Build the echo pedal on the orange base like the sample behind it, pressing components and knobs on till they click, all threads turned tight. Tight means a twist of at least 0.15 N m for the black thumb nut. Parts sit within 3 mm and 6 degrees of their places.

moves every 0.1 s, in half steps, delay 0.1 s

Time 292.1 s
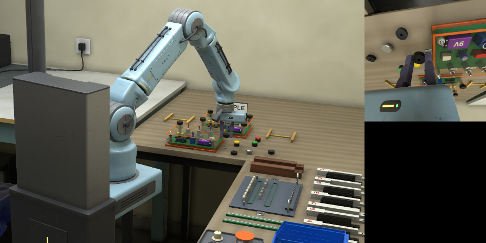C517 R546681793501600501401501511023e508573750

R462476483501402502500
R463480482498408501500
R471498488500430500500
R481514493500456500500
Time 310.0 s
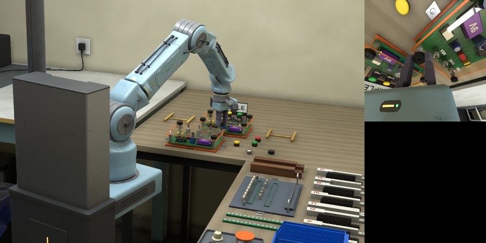C517 R545679818500600500426501433023e511584757

R500504500
R500508500
R500508500
R500508500
R500508500
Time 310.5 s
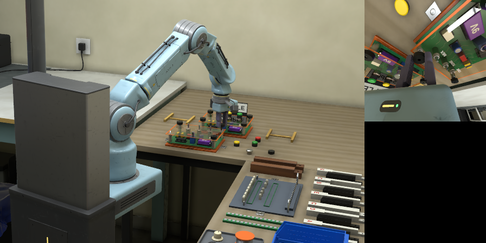C517 R545680818500600500426500433023e511585757

R500506500
hold
hold
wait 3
R500504500500506500500
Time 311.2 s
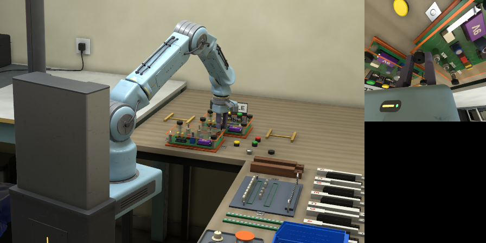C517 R545682818500600500426501433023e512585758

R498508501500520500500
R495506504500550500500
R497504508500578500500
R498504510500594500500
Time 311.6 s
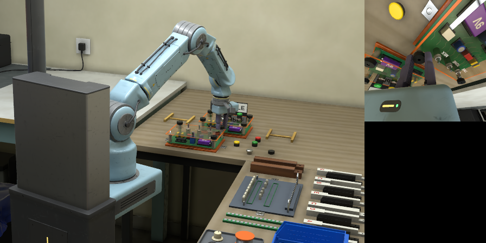C517 R545682818500600500415500447023e510585759

R499504508502590499500
R501504504502554499500
R501504502
hold
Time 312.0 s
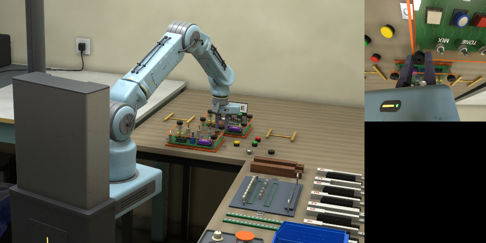C517 R544682820500600501400500503023e506586763

R503504500500500500500
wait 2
R503504500500500500510
R503504500500500500509
hold
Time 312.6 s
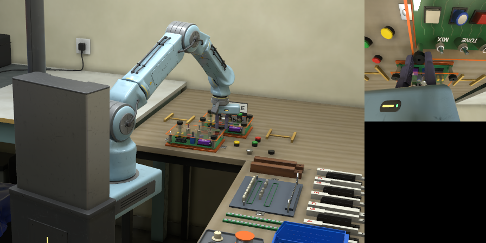C517 R544682820500600501400500505024e506586763

hold
R504500502
R510500515
R521500527
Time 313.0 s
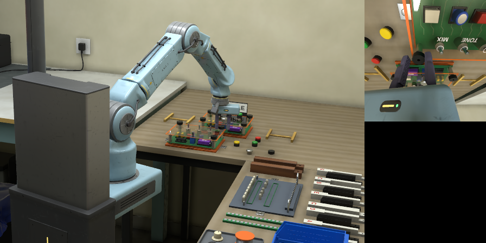C517 R544683820499600501400499505032e506586763

R537500521
R547500502
R541500477
R527500461
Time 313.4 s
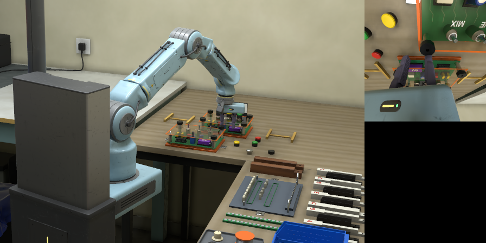C517 R550683824500600502400500505032e508591765

R505500451
R482500455
R468498478
R458498497
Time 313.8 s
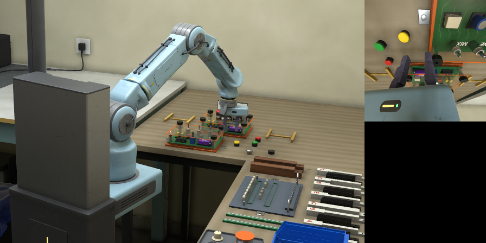C517 R551683815500600501400500505032e510587761

R466498519
R476500537
R496500551
R519500547
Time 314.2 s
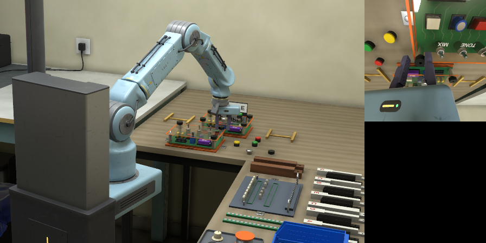C517 R544683820500600501400500505032e506585762

R535500522
R548500503
R543500476
R527500461
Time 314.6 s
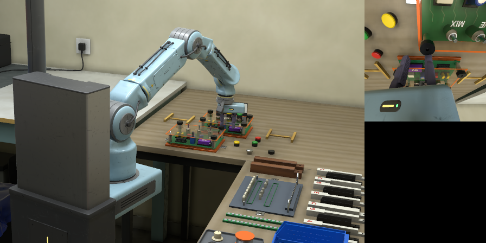C517 R550683824500600501400500505032e508592765

R505500448
R482500452
R468500478
R459500496
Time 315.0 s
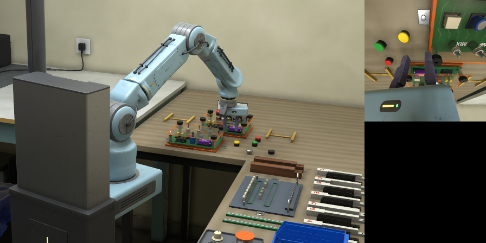C517 R551683815500600501400500505032e510587760

R466498519
R476498537
R496498551
R518500545
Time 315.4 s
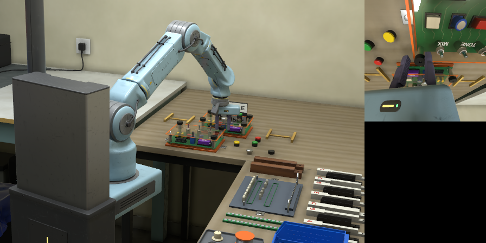C517 R544682820500600501400500505032e506585762

R534502524
R548502503
R541502477
R527500461
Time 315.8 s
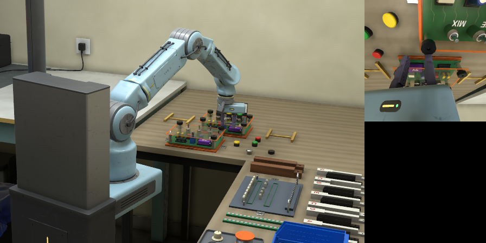C517 R551683824500600501400500505032e509592765

R504500449
R482498455
R466500476
R456500495
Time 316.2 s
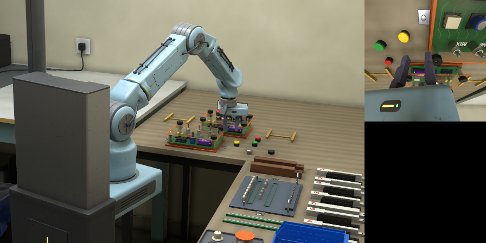C517 R551683815500600501400500505032e510587760

R465500520
R475500535
R489500530
R499502511
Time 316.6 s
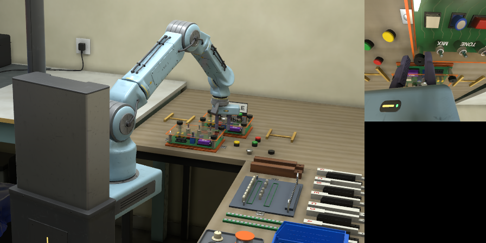C517 R543683819500600501400500505032e506585762

R503502500
hold
hold
hold
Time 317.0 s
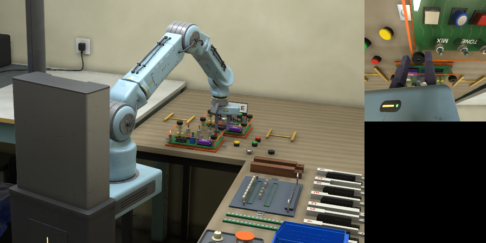C517 R544683820500600501400500505032e506586763

R500500500500500500468
hold
hold
hold
hold
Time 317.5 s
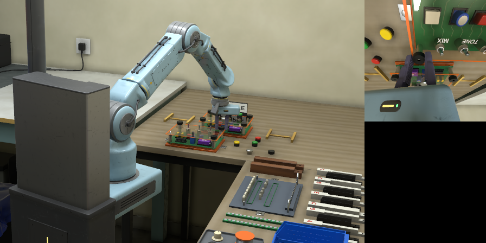C517 R544683820500600501400500505024e506586763

hold
R498500501500506500500
R501500504500544500500
R504500507500582500500
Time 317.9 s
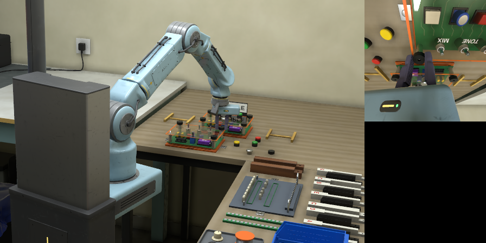C517 R544683820500600501400500506023e506586763

R505500509500600500500
R507500508500602500500
R508500506500604500500
R510500505500602500500
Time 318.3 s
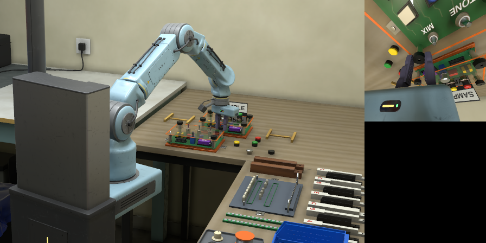C517 R545683822500600501428499569023e501588768

R513500502500602500500
R511500501500604500500
R513500499500606500500
R513500497500604500500
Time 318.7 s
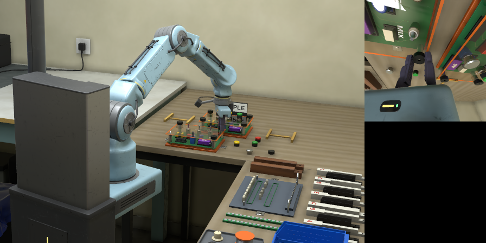C517 R546683823500600501497499600023e496591773

R512498495500602500500
R510498494500596500500
R506498495500560500500
R503498497500520500500
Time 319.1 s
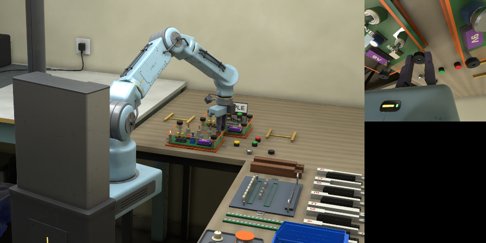C517 R548683822500600501567499574023e491595777

hold
R502498499500500500500
R503498497500508500500
R503500495500542500500
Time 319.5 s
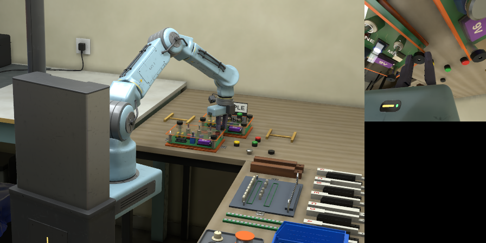C517 R549683822500600501574499568023e491595777

R502500493500582500500
R502500490500600500500
R501500492500596500500
R499498493500562500500
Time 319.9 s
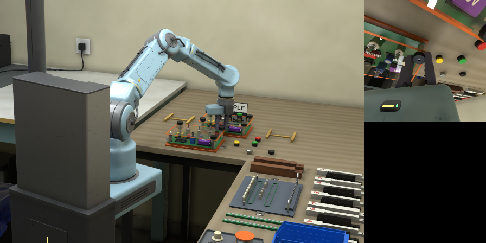C517 R549684821500600501597500524023e487598780

hold
R497498500500504500500
hold
hold
